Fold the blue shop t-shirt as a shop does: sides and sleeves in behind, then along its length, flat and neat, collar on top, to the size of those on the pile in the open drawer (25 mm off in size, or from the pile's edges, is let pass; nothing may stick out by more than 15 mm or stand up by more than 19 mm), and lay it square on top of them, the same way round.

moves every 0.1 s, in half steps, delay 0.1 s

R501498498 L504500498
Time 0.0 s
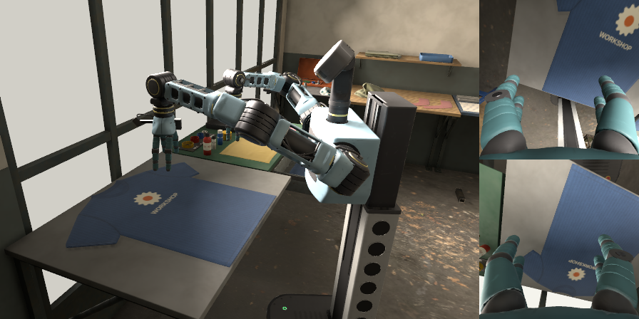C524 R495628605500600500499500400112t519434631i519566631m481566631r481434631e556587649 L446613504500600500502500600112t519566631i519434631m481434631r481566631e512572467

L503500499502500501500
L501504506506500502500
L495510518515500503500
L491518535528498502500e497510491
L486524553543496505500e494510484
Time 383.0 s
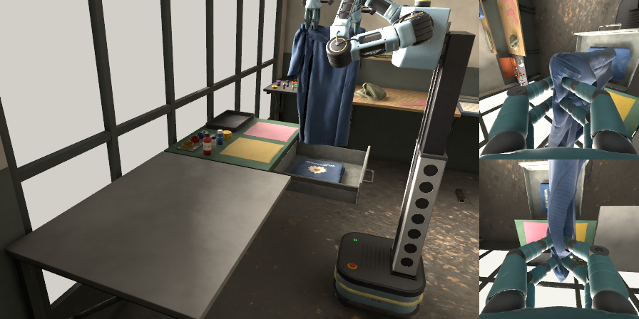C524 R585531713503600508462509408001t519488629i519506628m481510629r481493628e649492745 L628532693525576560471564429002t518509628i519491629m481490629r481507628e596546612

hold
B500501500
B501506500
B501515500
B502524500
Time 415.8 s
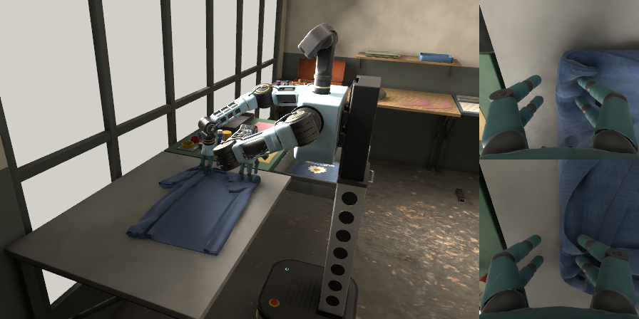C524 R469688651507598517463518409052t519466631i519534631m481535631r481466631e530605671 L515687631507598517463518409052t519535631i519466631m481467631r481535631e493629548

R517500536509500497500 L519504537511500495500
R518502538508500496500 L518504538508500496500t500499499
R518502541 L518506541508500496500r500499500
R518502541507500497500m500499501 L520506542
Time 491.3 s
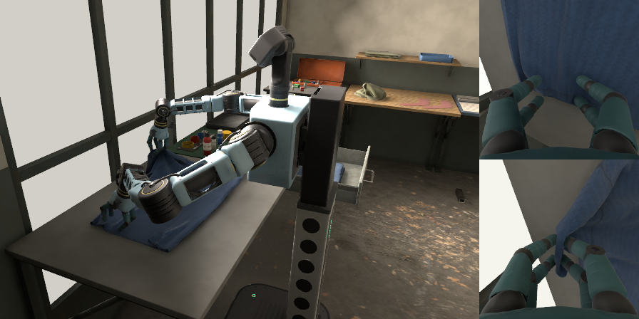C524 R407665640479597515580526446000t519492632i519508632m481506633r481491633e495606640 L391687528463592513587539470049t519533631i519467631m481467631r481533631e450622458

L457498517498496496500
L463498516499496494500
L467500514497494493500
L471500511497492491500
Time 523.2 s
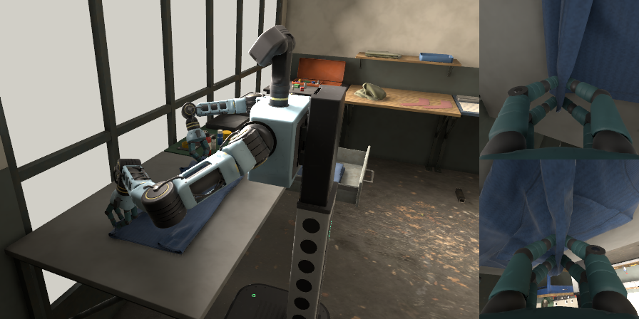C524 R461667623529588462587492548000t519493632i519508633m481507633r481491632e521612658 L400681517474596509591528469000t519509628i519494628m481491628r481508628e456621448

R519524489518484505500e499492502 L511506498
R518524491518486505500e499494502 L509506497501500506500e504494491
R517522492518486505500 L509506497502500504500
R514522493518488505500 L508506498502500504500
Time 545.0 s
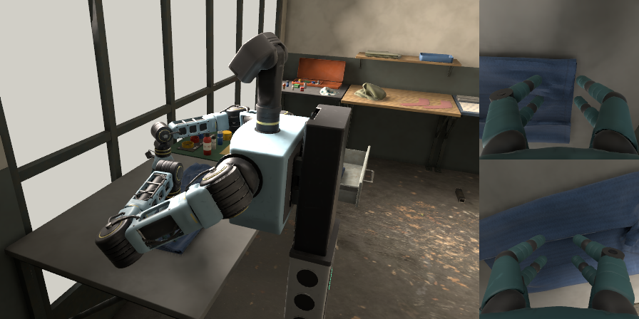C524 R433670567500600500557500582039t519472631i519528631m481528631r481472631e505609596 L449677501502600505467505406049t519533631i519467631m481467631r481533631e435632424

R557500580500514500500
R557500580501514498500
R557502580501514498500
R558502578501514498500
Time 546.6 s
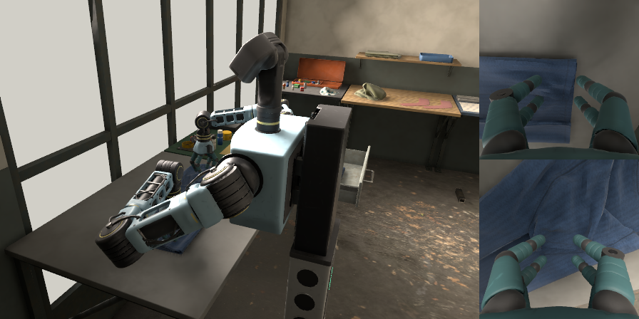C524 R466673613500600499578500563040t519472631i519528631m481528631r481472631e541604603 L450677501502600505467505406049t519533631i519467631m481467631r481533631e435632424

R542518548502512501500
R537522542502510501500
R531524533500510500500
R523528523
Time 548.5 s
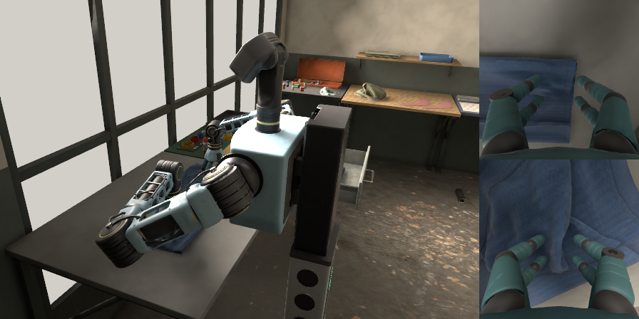C524 R475687623500600500583500556039t519472631i519528631m481528631r481472631e544605603 L450677501502600505467505406049t519533631i519467631m481467631r481533631e435632424

hold
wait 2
Rt500503500i500497500m500497500r500503500
Rt500504499i500493498m500493498r500507498
Rt500502500i500497500m500497500r500502500
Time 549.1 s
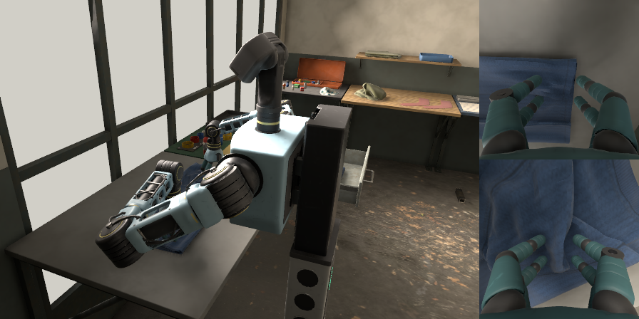C524 R474687623500600500583500556035t519475631i519525631m481525631r481475631e544605603 L450677501502600505467505406049t519533631i519467631m481467631r481533631e435632424

Rt500505499i500492498m500492498r500508498
Rt500503501i500498501m500498501r500502501
Rt500503500i500494499m500494499r500506499
Rt500502501i500499501m500499501r500501501
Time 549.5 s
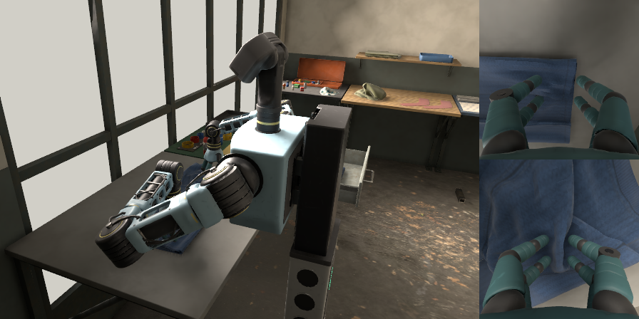C524 R474687623500600500583500556024t519479631i519519630m481519630r481481630e544605603 L450677501502600505467505406049t519533631i519467631m481467631r481533631e435632424

Rt500505499i500492498m500492498r500508498
Rt500502500i500500501m500500501r500500501
Rt500505498i500493498m500493498r500507498
Rt500502500i500500501m500500501r500500501
Rt500505499i500492498m500492498r500508498
Rt500512496i500482493m500482493r500518493
Rt500516493i500477488m500476488r500523488
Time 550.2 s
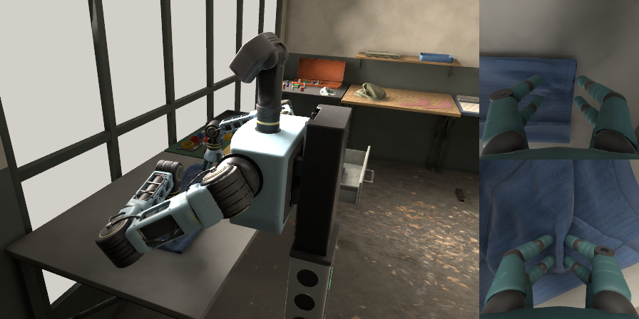C524 R474687623500600500583500556010t519486630i519512629m481512629r481488629e544605603 L450677501502600505467505406049t519533631i519467631m481467631r481533631e435632424

Rt500514494i500480489m500480489r500520489
Rt500520489i500471480m500469479r500531479
Rt500522487i500469477m500467476r500533476
R501494498501500498500
R501492498505500496500m500467475
R501488498506500494500
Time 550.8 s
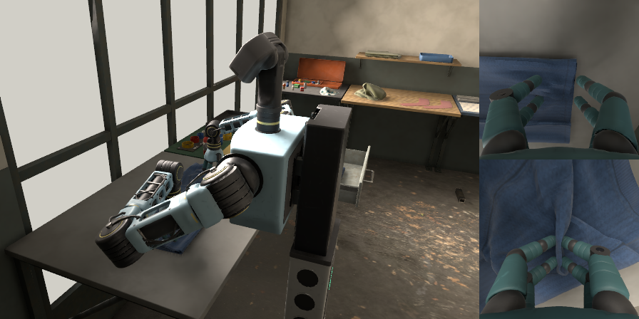C524 R474686623501600500583499556000t519490628i519506627m481508628r481492628e543605603 L450677501502600505467505406049t519533631i519467631m481467631r481533631e435632424

R501486498507500493500
R501484498507500490500
R503484499508500488500
R504486498509500487500
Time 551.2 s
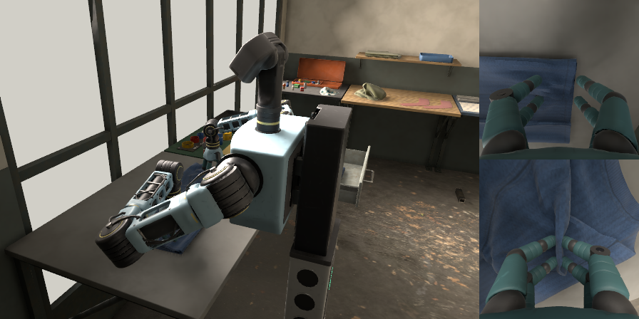C524 R474684623505600504583493556000t519490628i519506627m481508628r481492628e542605603 L450677501502600505467505406049t519533631i519467631m481467631r481533631e435632424

R504486498509500487500
R504486498510500485500
R503484499511500483500
R503484499513500480500
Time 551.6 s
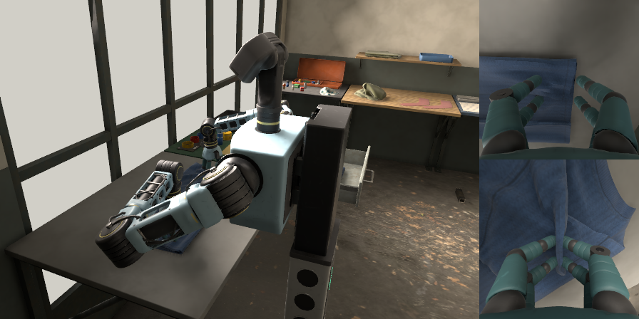C524 R475682623513599509582484555000t519490628i519506627m481508628r481492628e540606603 L450677501502600505467505406049t519533631i519467631m481467631r481533631e435632424

R503486499515500478500t500522487e468500500
R503486499516500477500
R504486501517500478500
R504486501517500475500r500533476
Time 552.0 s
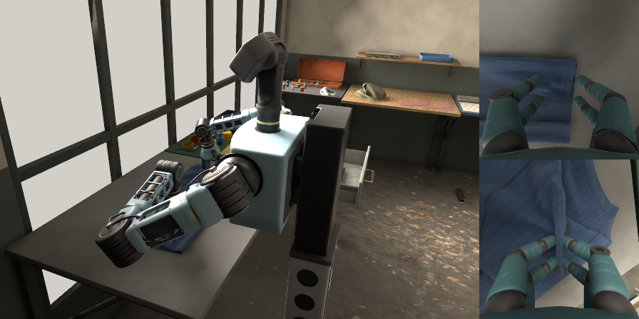C524 R476680624525595517579470553000t519490628i519506627m481508628r481492628e535606603 L449677501502600505467505406049t519533631i519467631m481467631r481533631e435632424

R504488501518500473500
R504490501518500473500
R504492501518500473500
R504494501518500473500m500466475
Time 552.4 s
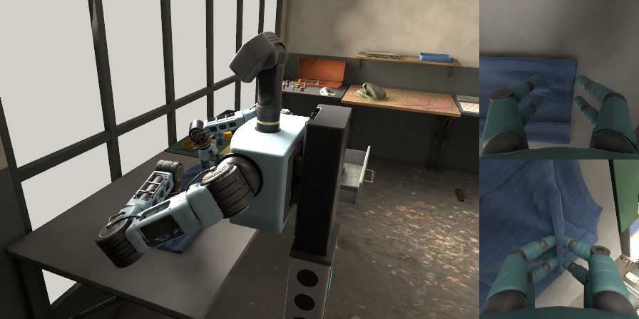C524 R476679624538589525574455550000t519490628i519506627m481508628r481492628e529607603 L449678501502600505467505406049t519533631i519467631m481467631r481533631e435632424

R504496501518500476500
R504498501517500478500
R504500498516500477500
R503500499515500478500
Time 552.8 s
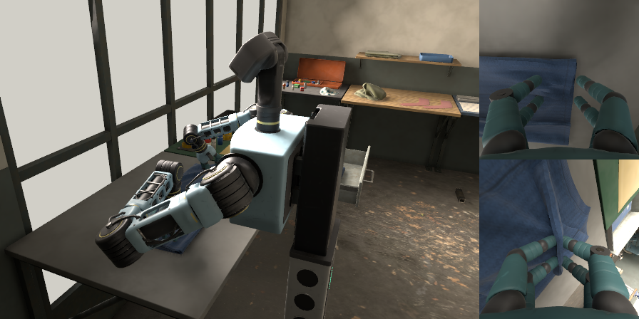C524 R477678625549581533567441545000t519490628i519506627m481508629r481492628e523609602 L450677501502600505467505406049t519533631i519467631m481467631r481533631e435632424

R503500499515500478500
R503500499515500481500
R503498499514500483500
R504498498511500483500
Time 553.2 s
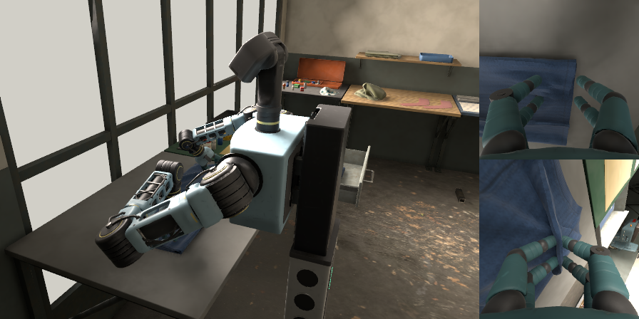C524 R478678625557572539560431540000t519491628i519506627m481508629r481493628e518611600 L449677501502600505467505406049t519533631i519467631m481467631r481533631e435632424

R504498498510500485500
hold
hold
hold
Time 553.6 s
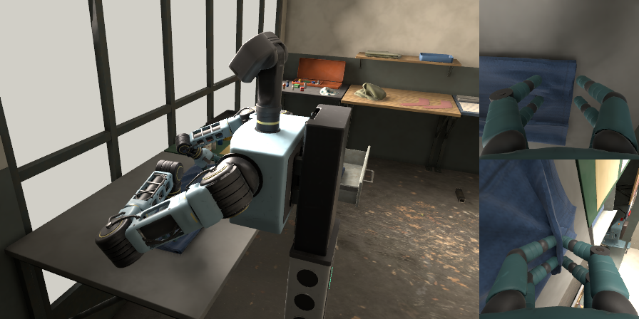C524 R478678625562567541556426537000t519491628i519506627m481508629r481493628e515612599 L449677501502600505467505406049t519533631i519467631m481467631r481533631e435632424

R501498498
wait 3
Rt500516492i500476485m500474483r500525484
R503498499t500502499i500495497m500493496r500506497
Rt500490503i500512503m500510502r500489503
Rt500485503i500519503m500517502r500483503
R503496499t500488503i500517504m500515503r500484503
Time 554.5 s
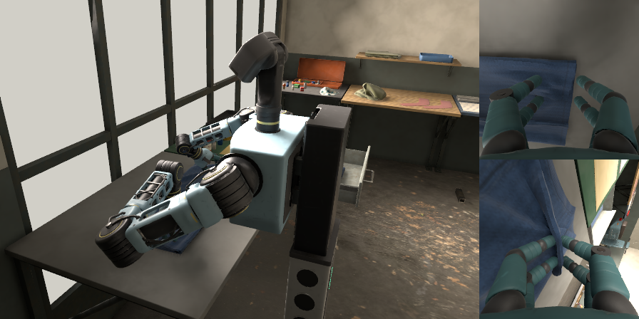C524 R478678626562567541556426537016t519482630i519514629m481515630r481485630e515612599 L450677501502600505467505406049t519533631i519467631m481467631r481533631e435632424

R506496499t500490501i500513502m500513501r500487501
Rm500507500
R504496501t500494500i500507500m500506500r500493500
R504496501t500495500i500506500m500505500r500495500
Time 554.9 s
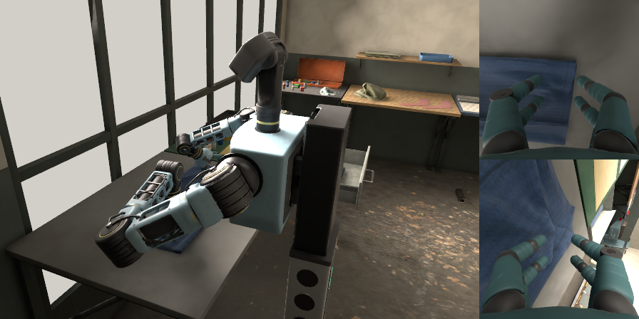C524 R479678626562567542556426537039t519472631i519527631m481527631r481472631e516612599 L450677501502600505467505406049t519533631i519467631m481467631r481533631e435632424

Rt500495500i500506500m500506500r500495500
R504496501r500496500
R506498502499500502500
R509500504498500503500
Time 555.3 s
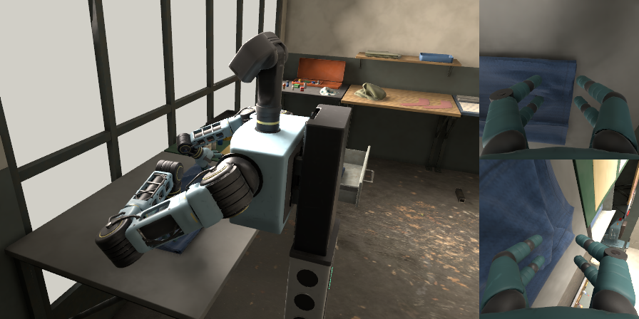C524 R479678626562567541556426537049t519468631i519532631m481533631r481468631e516612599 L450677501502600505467505406049t519533631i519467631m481467631r481533631e435632424

R514502505496500507500
R517502507494500508500
R519502508493500510500
R519500511492500512500
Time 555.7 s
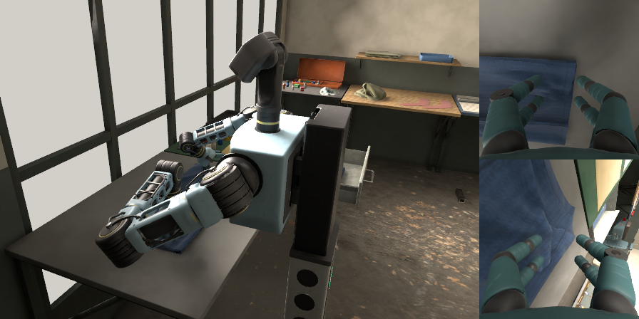C524 R481679628559570540559429539049t519467631i519533631m481533631r481467631e520611601 L450677501502600505467505406049t519533631i519467631m481467631r481533631e435632424

R521498512491500513500
R523498513490500515500
R524494514488500518500
R524490514485500522500
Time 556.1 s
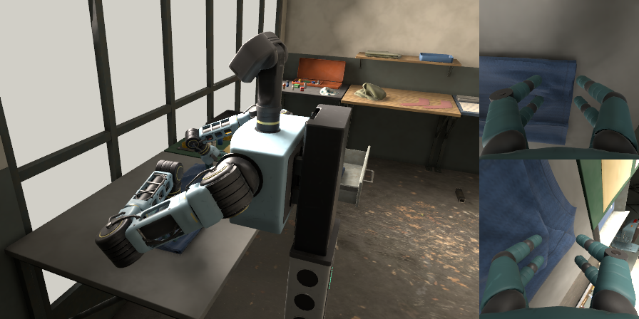C524 R484679630553577536564436543049t519467631i519533631m481533631r481467631e526609602 L450677501502600505467505406049t519533631i519467631m481467631r481533631e435632424

R523488513484500523500
R520486509483500525500
R513484506484500523500
R508482503484500523500
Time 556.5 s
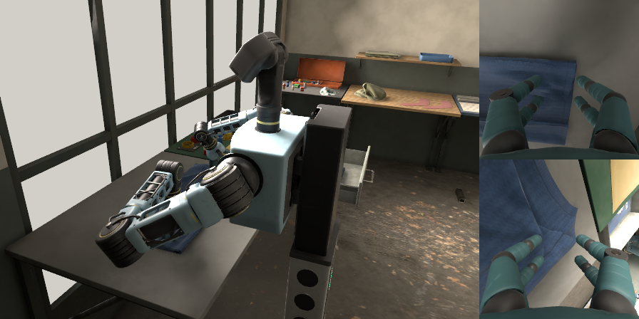C524 R487677632543586528571449548049t519467631i519533631m481533631r481467631e536606603 L450677501502600505467505406049t519533631i519467631m481467631r481533631e435632424

R504480501484500523500
R503478499484500523500
R503474499484500523500
R504474498485500522500
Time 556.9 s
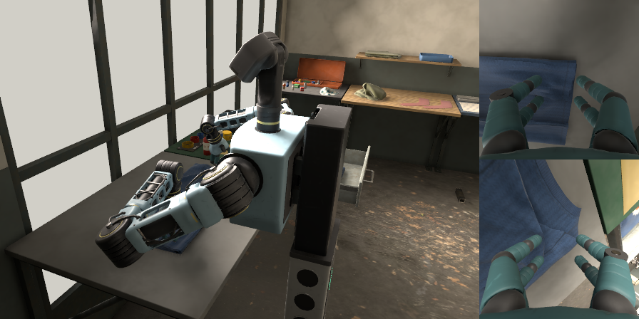C524 R487674632532593521577462552049t519467631i519533631m481533631r481467631e542603603 L450677501502600505467505406049t519533631i519467631m481467631r481533631e435632424

R503474499487500520500
R503474499488500518500
R503476499489500517500
R503478499491500513500
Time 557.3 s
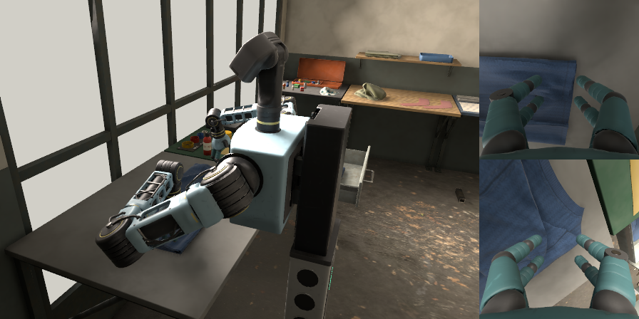C524 R488671632522597514580474554049t519467631i519533631m481533631r481467631e548601603 L450677501502600505467505406049t519533631i519467631m481467631r481533631e435632424

R501484498495500511500
hold
hold
hold
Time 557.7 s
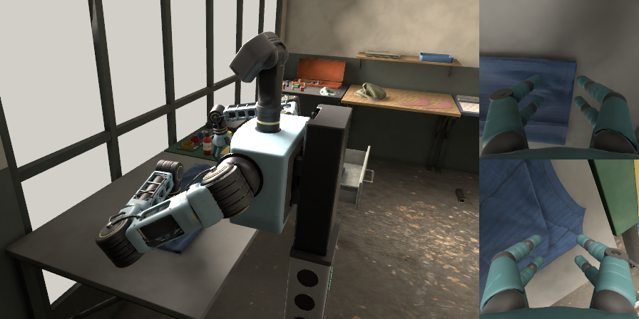C524 R487669632517598512581479555049t519467631i519533631m481533631r481467631e550600602 L450677501502600505467505406049t519533631i519467631m481467631r481533631e435632424

hold
R493498488
R483496479497496501500
R474496468496494502500
R467496463498492503500
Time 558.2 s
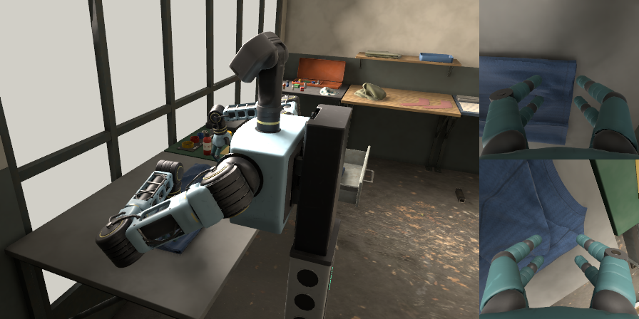C524 R486669630517598511581480556049t519467631i519533631m481533631r481467631e549600602 L450677501502600505467505406049t519533631i519467631m481467631r481533631e435632424

R463496458497492505500
R460496456497492505500
R458494452497492505500
R455494448497490505500
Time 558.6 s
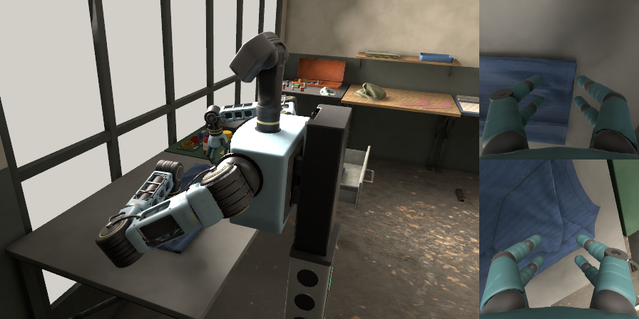C524 R480669624514598510579483559049t519467631i519533631m481533631r481467631e546601603 L450677501502600505467505406049t519533631i519467631m481467631r481533631e435632424

R454494447497490505500
R452496443495490504500
R449496439495490504500
R446496437495488504500
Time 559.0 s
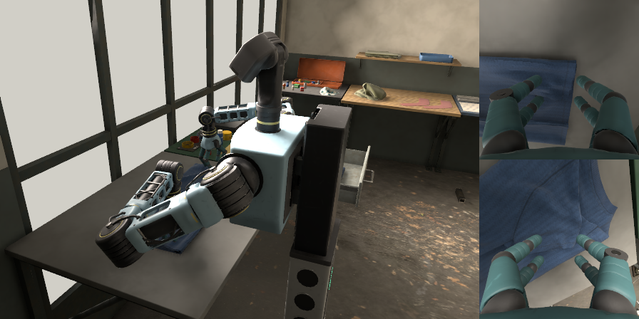C524 R472668616511599509576485564049t519467631i519533631m481533631r481467631e541602603 L450677501502600505467505406049t519533631i519467631m481467631r481533631e435632424

R444496433497488505500
R443496430497488505500e454504500
R444498426497488505500
R443498423498486503500
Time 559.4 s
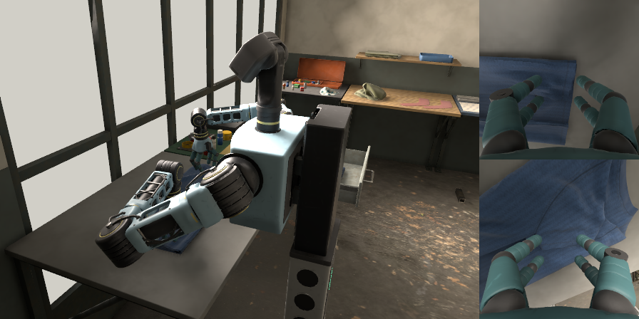C524 R463668606509599508572488569049t519467631i519533631m481533631r481467631e534604603 L450678501502600505467505406049t519533631i519467631m481467631r481533631e435632424

R440498421498486503500
R438498420499484502500
R438498417499484502500
R439500415499484502500
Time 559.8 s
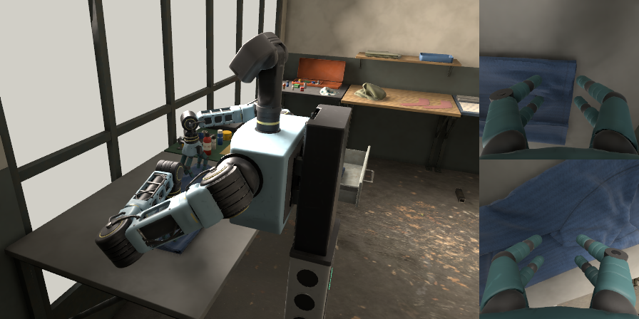C524 R453668594507599507566490575049t519467631i519533631m481533631r481467631e523605602 L450677501502600505467505406049t519533631i519467631m481467631r481533631e435632424

R438500413496484502500
R437500411496484502500
R437500411498484503500
R438502410499484502500
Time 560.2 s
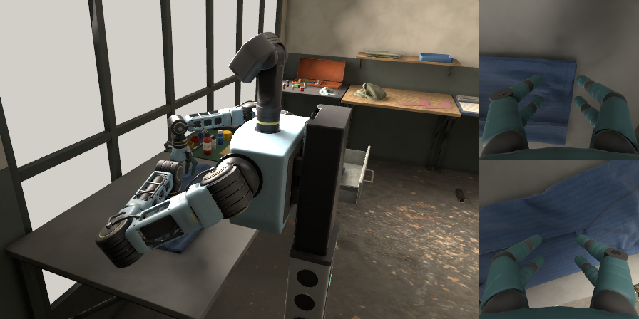C524 R443668581506600506559491580049t519467631i519533631m481533631r481467631e512607599 L450677501501600505467505406049t519533631i519467631m481467631r481533631e435632424

R440502411499484502500e424506463
R441502409499484502500e424504458
R442502410499486502500e425502454
R442502410499486502500
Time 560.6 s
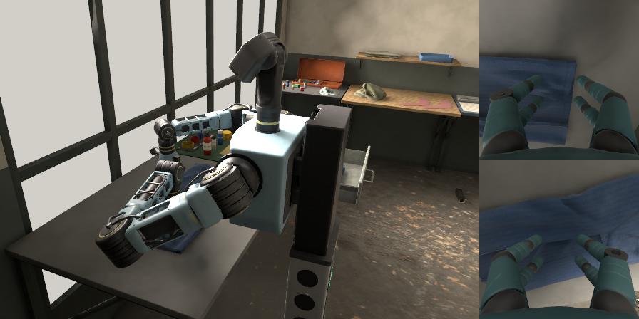C524 R433669567505600506552492585049t519467631i519533631m481533631r481467631e500608592 L449677501501600505467505406049t519533631i519467631m481467631r481533631e435632424

R446502413499486502500
R447504414499486502500
R451504416499488502500
R452504417499488502500
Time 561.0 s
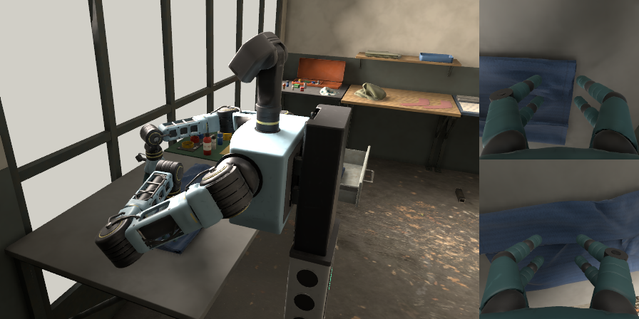C524 R424669553504600506546492589049t519467631i519533631m481533631r481467631e489609584 L449678501502600505467505406049t519533631i519467631m481467631r481533631e435632424

R454506421499490502500
R458506423499490502500
R461510425501492503500
R463512429501492503500
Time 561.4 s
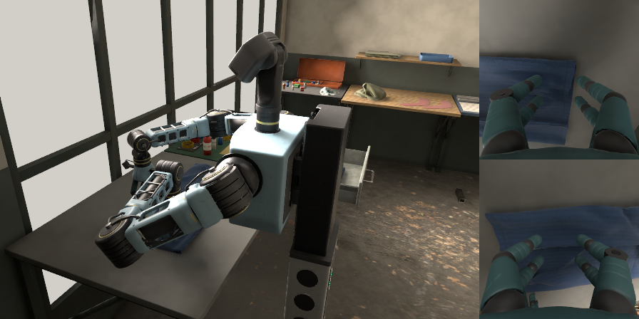C524 R417670541504600506540493591049t519467631i519533631m481533631r481467631e480610574 L449677501502600505467505406049t519533631i519467631m481467631r481533631e435632424

R465514433501492503500
R468516437
R469518438500494500500
R472518442500494500500
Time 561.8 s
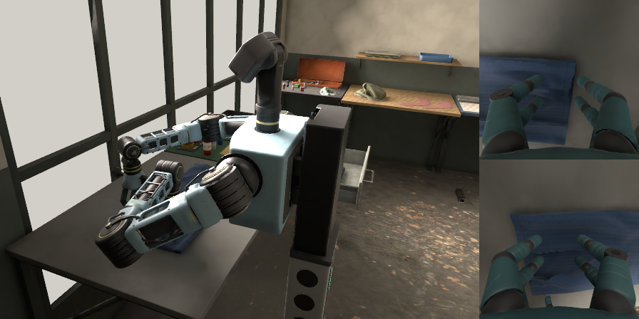C524 R411673531503600506537493593049t519467631i519533631m481533631r481467631e475611564 L449677501502600505467505406049t519533631i519467631m481467631r481533631e435632424

R474518446
R476516450499496502500
R480516455499496502500
R484514460499496502500
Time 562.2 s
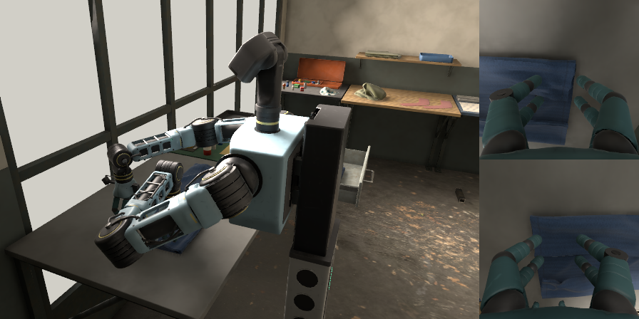C524 R406676522504600506535493594049t519467631i519533631m481533631r481467631e471612554 L449677501502600505467505406049t519533631i519467631m481467631r481533631e435632424

R490510472
hold
hold
hold
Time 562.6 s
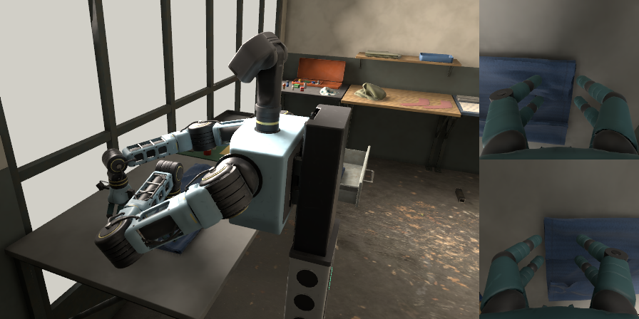C524 R404678518503600506533493594049t519467631i519533631m481533631r481467631e470612550 L449677501502600505467505406049t519533631i519467631m481467631r481533631e435632424

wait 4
R503498502
hold
hold
hold
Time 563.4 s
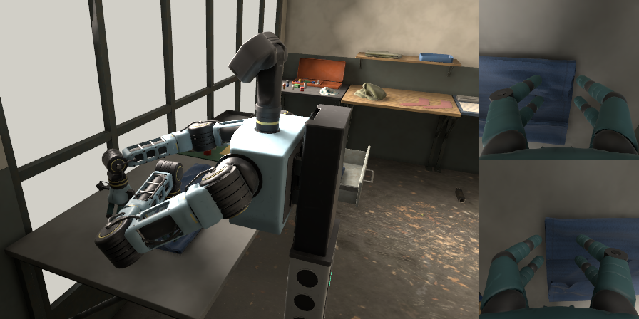C524 R404678518503600506533493594049t519467631i519533631m481533631r481467631e470612550 L449677501502600505467505406049t519533631i519467631m481467631r481533631e435632424

R503504499t500499500i500501500 L501504498t500501500i500499500r500501500
R503508499502500501500 L501508498
R503514499 L501514498
R501516498502502501500 L501518496
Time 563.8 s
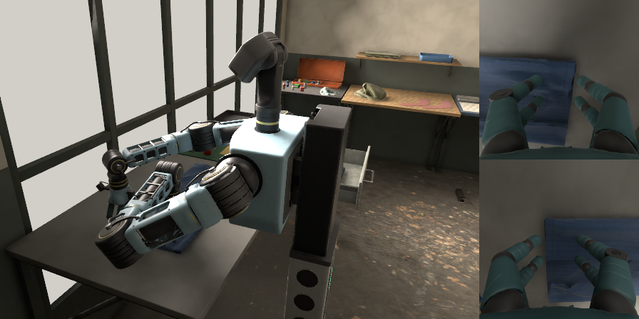C524 R404679518503600506533493594050t519467631i519533631m481533631r481467631e470613550 L449679501502600505467505406051t519533631i519467631m481467631r481533631e435632424

R500520500 L501520496503502499500
R500522500502504501500 L501524496
R501524498 L501526496
R499526497502504501500 L501526496503502499500
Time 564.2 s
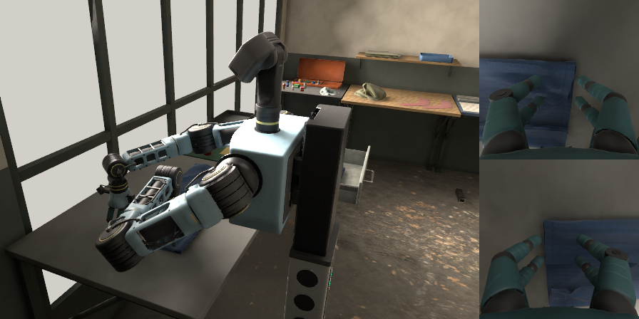C524 R404682518503600507535492593051t519467631i519533631m481533631r481467631e470614548 L449682500502600506467506406051t519534631i519467631m481467631r481533631e436634422

R501526498 L501526496
R501526498 L499524497
R501522498501502498500 L499524497503500499500
R500520500 L499522497
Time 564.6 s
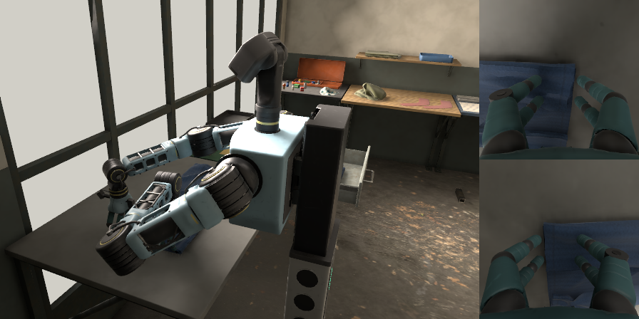C524 R404687517503600508536492593051t519467631i519533631m481533631r481467631e470616546 L449686500502600507466508406051t519534631i519467631m481467631r481533631e437635421

R500518500502504501500 L501520496
R501516498502502501500 L501516496
L501510498
hold
